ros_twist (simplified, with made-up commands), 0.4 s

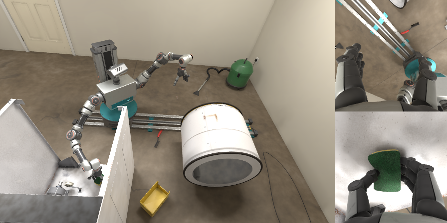R 562 -547 57, 13 -12 -98, -92 -39 -7, 39, tips 0 -33 146, 23 24 147, 0 24 147, -23 22 146. L 490 458 731, 0 0 -100, 0 -100 0, 126, tips 0 76 145, 23 -74 147, 0 -74 147, -23 -74 147. Base. Camera 1417 -583 1725, -50 49 -72, 64 77 8

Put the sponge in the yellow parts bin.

right_twist: {linear: {x: -0.071, y: -0.028, z: 0.001}, angular: {x: 0.00, y: 0.00, z: 0.00}}
right_gripper: {position: 0.024}
right_thumb: {thumb_x: 0.000, thumb_y: 0.000, thumb_z: 0.000}
right_index: {index_x: 0.000, index_y: 0.000, index_z: 0.000}
right_middle: {middle_x: 0.000, middle_y: 0.000, middle_z: 0.000}
right_ring: {ring_x: 0.000, ring_y: 0.000, ring_z: 0.000}
left_twist: {linear: {x: 0.000, y: 0.000, z: 0.000}, angular: {x: 0.00, y: 0.00, z: 0.00}}
left_gripper: {position: 0.126}
left_thumb: {thumb_x: 0.000, thumb_y: 0.000, thumb_z: 0.000}
left_index: {index_x: 0.000, index_y: 0.000, index_z: 0.000}
left_middle: {middle_x: 0.000, middle_y: 0.000, middle_z: 0.000}
left_ring: {ring_x: 0.000, ring_y: 0.000, ring_z: 0.000}
cmd_vel: {linear: {x: 0.000, y: 0.000}, angular: {z: 0.000}}
